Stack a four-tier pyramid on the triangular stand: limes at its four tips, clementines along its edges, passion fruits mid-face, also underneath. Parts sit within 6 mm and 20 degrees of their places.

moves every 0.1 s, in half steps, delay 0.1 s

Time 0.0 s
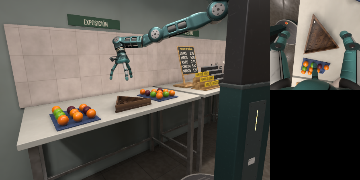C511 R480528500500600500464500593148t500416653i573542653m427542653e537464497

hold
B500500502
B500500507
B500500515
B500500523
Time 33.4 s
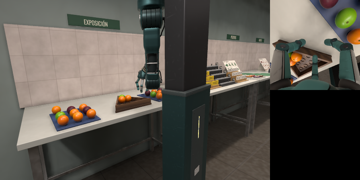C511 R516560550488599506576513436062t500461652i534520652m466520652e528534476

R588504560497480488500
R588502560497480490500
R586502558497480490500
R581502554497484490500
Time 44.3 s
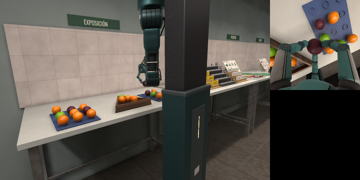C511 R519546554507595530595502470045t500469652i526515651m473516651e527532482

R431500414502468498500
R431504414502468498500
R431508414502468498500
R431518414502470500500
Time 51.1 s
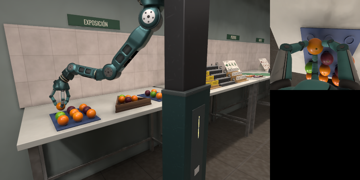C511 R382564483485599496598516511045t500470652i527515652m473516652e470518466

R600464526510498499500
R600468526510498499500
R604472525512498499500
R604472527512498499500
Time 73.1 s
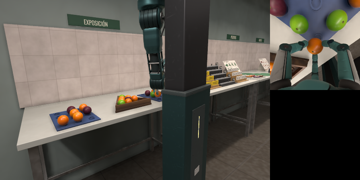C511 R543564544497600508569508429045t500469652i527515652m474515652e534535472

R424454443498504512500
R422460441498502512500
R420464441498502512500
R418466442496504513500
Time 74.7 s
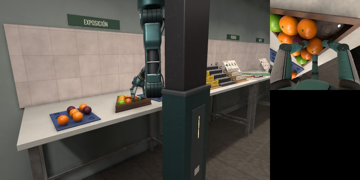C511 R499568512473596504561520423045t500469652i527515652m474515652e523538434

R500502500t500499500i501500500m499500500
Rt500499500i501501500m499501500
Rt500498500i501501500m499501500
hold
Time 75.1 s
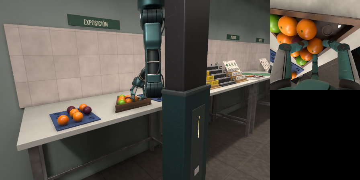C511 R499569512473596504561520423048t500468652i528516652m472516652e523538433

hold
hold
R502488502t500499500
R507474509t500497500i502501500m498501500
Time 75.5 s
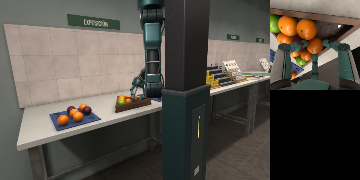C511 R499568512473596504561520423050t500466652i529517652m472516652e523538433

R521462526502498498500t500497500i503502500m496502500
R536454544503494494500t500497500i504502500
R548458563505490491500m497502500
R556468574505488489500
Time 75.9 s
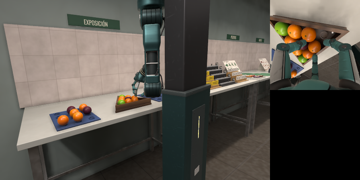C511 R505560519476597505564520426057t500463652i532518652m468518652e523539443

R558480579507486489500
R560488579508486487500
R560496579508486487500
R560500579508488487500
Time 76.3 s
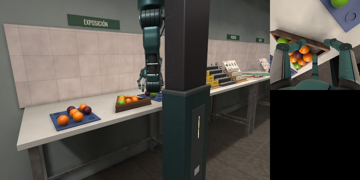C511 R518556536484598508573518434059t500463652i533519652m467519652e527537463

R560506579506488487500
R560512579507488489500
R556516574507488491500
R548518563507490491500
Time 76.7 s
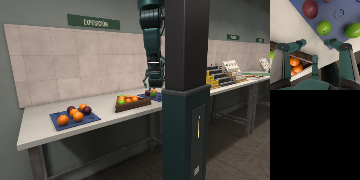C511 R531558554491599512580514442059t500463652i533519652m467519652e533533478

R534516544
R521514526
R509508511
hold
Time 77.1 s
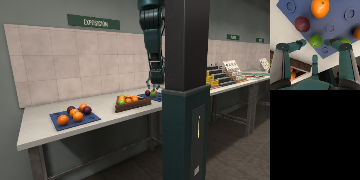C511 R538561562493599514583513445059t500463652i533519652m467519652e536529486

hold
R498514500
R498530502t500501500i498499500m502499500
R498538502i497498499m503498499
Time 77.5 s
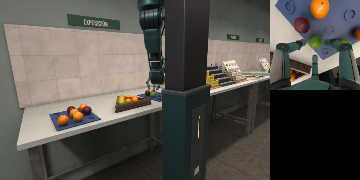C511 R538564563494599514582513445059t500463652i533519652m467519652e536529486

R498534502t500505499i493496498m508496498
R498524502t500503501i497498501m503498501
R500516500t500503501i498499501m502499501
Rt500503501i498499501m502499501
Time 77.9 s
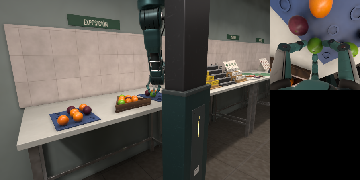C511 R538570563494599514582513445049t500466652i528516652m472516652e536530484

R500502500t500505500i501500500m504498500
Rt500502499i498499499m502499499
Rt500505498i493496498m506497498
Rt500508497i489493496m510494496
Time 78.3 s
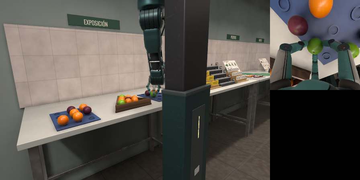C511 R538570563494599514582513445048t500468653i528516652m473516652e536530484

Ri488493496m511494496
R498498498i489494496
R495488495
R490476485t500508498
R477464465498506502500
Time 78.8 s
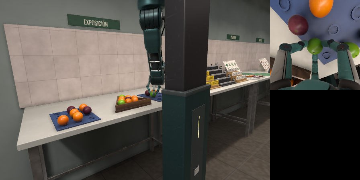C511 R537570563494599514582513445045t500469652i527515652m474515652e535530484

R463458442497510504500
R453454427493516507500
R450456422489520509500
R447460418489522511500
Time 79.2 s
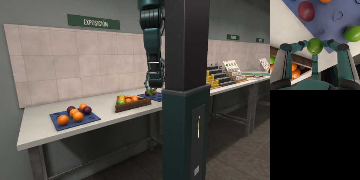C511 R530561551492599512578514439045t500469652i527515652m474515652e532534476

R447466416489522511500
R445474414489522511500
R447484416489520511500
R455508429491518509500
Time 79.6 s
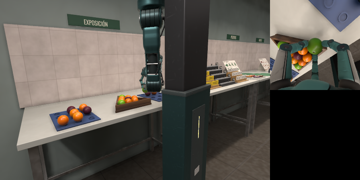C511 R519553533485599507565515426045t500469652i527515652m474515652e527537463

R465534446493516507500
R477552465495510507500
R490560481497504504500
R497550492
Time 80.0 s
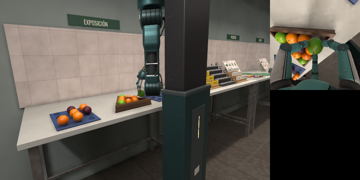C511 R511559520480598504555514418045t500469652i527515652m474515652e523539448

R498532498
R500520500
R500514500t500506498i492496497m508496497
R500508500t500502499i497499499m503499499
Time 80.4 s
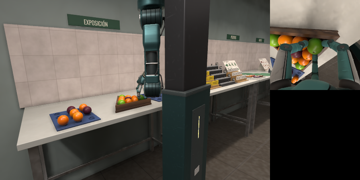C511 R510568519479598503555514418045t500469652i527515652m474515652e523539443

Rt500499500i501500500m499500500
Rt500499500i501501500m499501500
Rt500499500m499501500
Rt500499500
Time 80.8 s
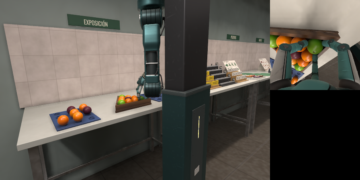C511 R510569519480598503555514418048t500468652i528516652m472516652e523539442

hold
Rt500499500
hold
R500498500
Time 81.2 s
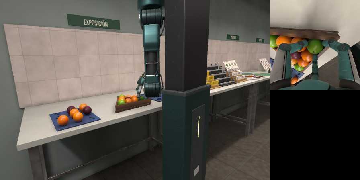C511 R510569519480598503555514418049t500467652i528516652m472516652e523539442

R500490500e500490500
R500474500e500474500
R500460500e500462500
R500452500i501500500m499500500e500458502
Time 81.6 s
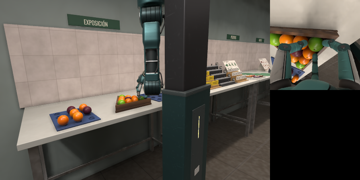C511 R510564519479598503555514418049t500467652i528516652m472516652e523536443

R500450500e500458504
R500456500e500458500
R500470500e499458494
Re499474494
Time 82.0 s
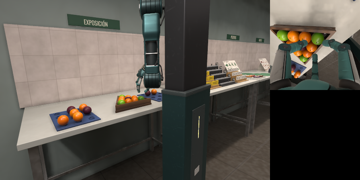C511 R510554519480598503555514418050t500467652i529517652m471517652e523527443

Rt500499500
hold
hold
hold
R511498509t500497500i503502500m497502500
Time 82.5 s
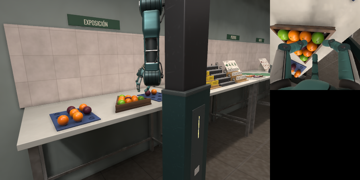C511 R510554519479598503555514418051t500466652i529517652m471517652e523524442

R524498517t500494500i506503500m494503500
R546504533500500498500
R566512546502500498500
R580514557503498496500
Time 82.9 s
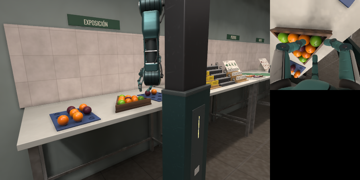C511 R516554523480598503555514418061t500461652i533519652m467519652e523524447

R584512560503498494500
R586510562503498494500
R588510560505498493500
R586508560505498493500
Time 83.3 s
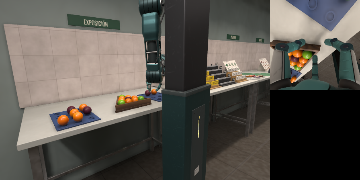C511 R534557536483598505557514419063t500460652i535520652m465520652e529523461

R586506560505498493500
R586504562503496494500
R586504562503496494500
R586504562505498493500
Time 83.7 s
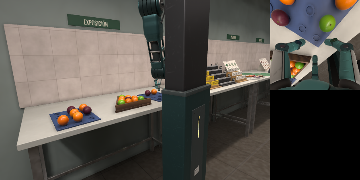C511 R553559550487599507559514421063t500460652i535520652m465520652e539518475

R586504560505498493500
R582504556505498493500
R573506549
R553510536502500498500
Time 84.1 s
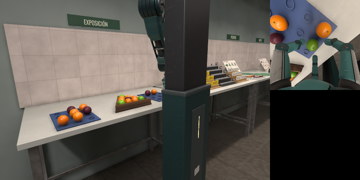C511 R572560563491599510561514422063t500460652i535520652m465520652e551508489

R531510522
R511506509
R502502500
hold
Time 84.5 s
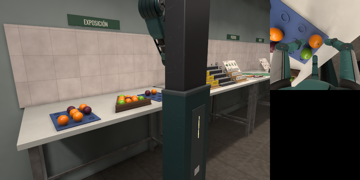C511 R580561569491599511561514422063t500460652i535520652m465520652e557501495

hold
R498510502
R498524502
R498536502
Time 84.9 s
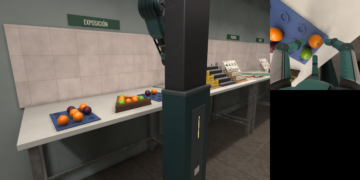C511 R580562569492599511561514422063t500460652i535520652m465520652e557501495

R496542502t500502500i498499500m502499500
R496536502i497498500m503498500
R498526502t500506499i493496499m508496499
R500516502t500504500i497498500m503498500
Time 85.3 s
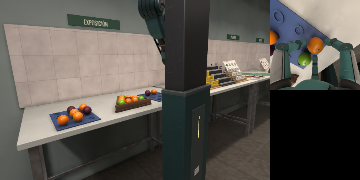C511 R579571569492599511561514422060t500461652i533519652m467519652e558499497

R500510500t500504500i497498500m504498500
Rt500503501i501501501m499501501
R498502500t500504500
Rt500501499i497498499m503498499
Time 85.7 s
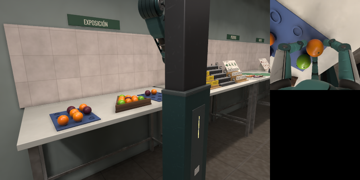C511 R579573570492599511561514422052t500466652i530517652m470517652e559498498

Rt500504498i492496497m508495497
Rt500507497i488493496m512493496
Ri490494497
R500496500m510494497
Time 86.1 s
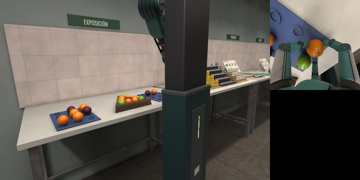C511 R579573570492599511561514422049t500468651i529517652m471517652e559498498

R500486500
R496472497t500506499
R482450488500498498500i491494497
R467434480499496494500
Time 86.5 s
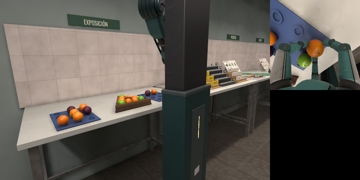C511 R579570569492599511561514422048t500468651i529517652m472516652e558500497

R445436466497494492500
R428446455497492490500
R417458448499490488500
R413470446497490488500
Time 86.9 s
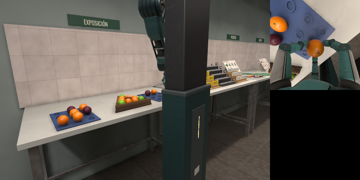C511 R568557562497599510565509425048t500468652i529517652m472516652e547510487

R413480446497488488500
R411486447497488488500
R410492445497490488500i491493497m509494497
R410496443497490488500i491493497m509494497
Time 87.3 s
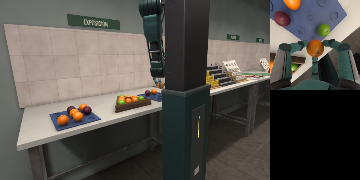C511 R549552550506599508572501431048t500468652i529517652m472516652e535518476

R410500443497490490500i491493497m509494497
R410502445497490490500i491493497m509493497
R410506445499490488500i492493497m509493497
R410508445499490488500i492493497m509493497
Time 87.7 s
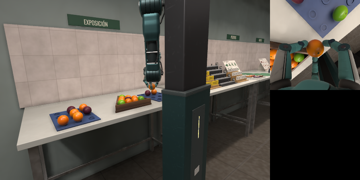C511 R530552538514599507577493436048t500468652i529517652m472516652e526522463

R412512444497490490500i492493497m509493497
R417516448497492492500i492493497m509493497
R428520455i492493497m509493497
R443520465i492493497m509493497
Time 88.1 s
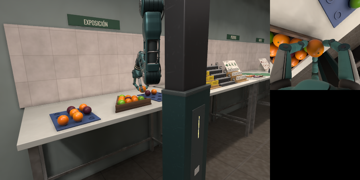C511 R511555525522597507580486442048t500468652i529517652m472516652e523524452

R463518476i492493497m508493497
R478518485i492493497m508493497
R489514491i492492497m508493497
R496510497t500505499i494494498m506495498
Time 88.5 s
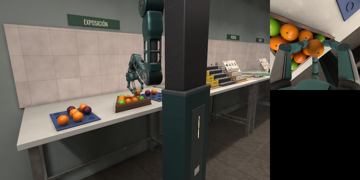C511 R502559519522597507580486442048t500468652i529517652m472516652e524524447

Rt500502499i498498499m502498499
Rt500499500i501500500m499500500
Rt500499500i501501500
Rt500498500i501501500m499501500
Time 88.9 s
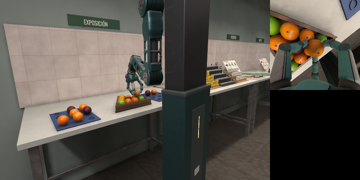C511 R501560519522597507580486442050t500467652i530517652m471517652e524524447

hold
hold
hold
hold
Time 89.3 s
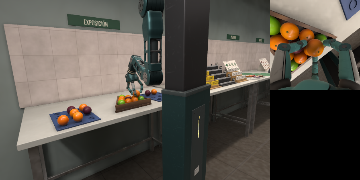C511 R501560519522597507580486442054t500465652i531518652m470518652e524524447

R498488500
R496472500t500498500i501501500m498501500
R496450502t500497500i502501500m497502500
R499440508502502502500t500496500i503502500
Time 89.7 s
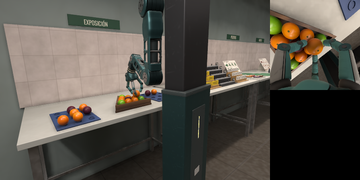C511 R501557519522597507580486442054t500465652i531518652m469518652e523524448

R509452527502504504500m498501500
R522472548503506506500
R533492568505508507500m499501500
R541508586507510509500
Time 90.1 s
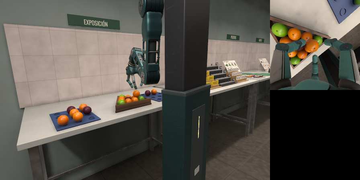C511 R503547525519598508579489440061t500461652i534520652m466519652e521524455

R544518593509510509500
R546522593509510509500i501500501
R544524591509510509500
R544524591509510511500
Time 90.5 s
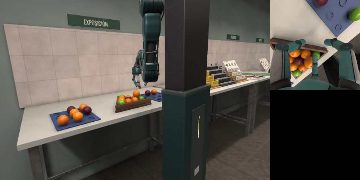C511 R512550544513598512575498434062t500461652i534520652m466520652e522522466

R542524592509510511500
R542526592509510509500t500499501
R539526586509508507500
R536524576507506505500
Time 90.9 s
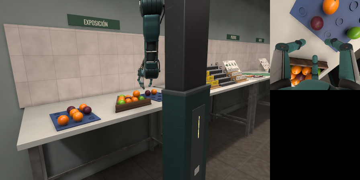C511 R521556565507598517569508428063t500460652i535520653m466520652e525518479

R525520555504504503500
R512514533
R504508514
hold
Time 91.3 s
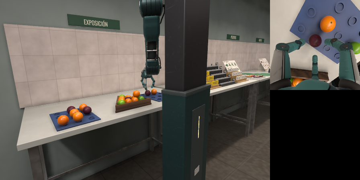C511 R527560577504598519566512426063t500460653i535520653m466520652e528514488

hold
R500510500
R500526502
R500540504
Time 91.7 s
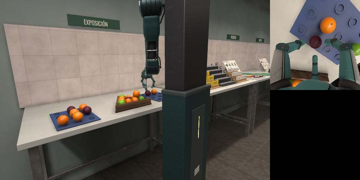C511 R527561578505598520566512426063t500460653i535520653m466520652e528514488

R501546506t500503500i497499500m502499501
R500540504t500504499i496498499m503498500
R500528502t500507498i491495498m508495498
R500518502t500505500i496498500m503498500
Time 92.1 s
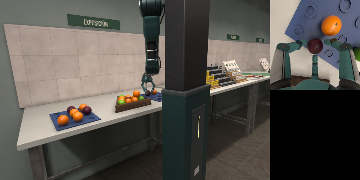C511 R527570579504598520566512426059t500462653i533519653m467519653e528513489

R500510500t500504501i497498501m503498501
R500506500t500498501i500500501m500500501
Rt500502499i495497498m505497498
Rt500506498i491495497m509495497
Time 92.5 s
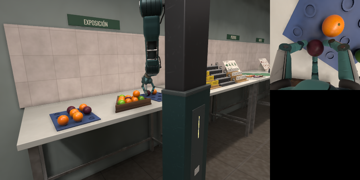C511 R527573579504598520566512426052t500466653i530517653m470517653e528513489

Rt500508497i489494496m510494496
hold
hold
R495488495
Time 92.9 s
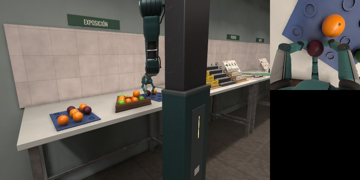C511 R527573579504598520566512426048t500467652i528516652m472516652e528513489

R490474485
R475464465496498500500
R459460445492498499500
R447460432486496500500
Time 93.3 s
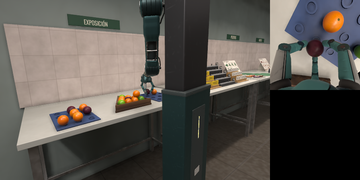C511 R524569575504598519567511427048t500468651i528516652m472516651e527515486

R442462425482496500500
R442468421480496498500
R440474419480494498500
R438476419480494500500
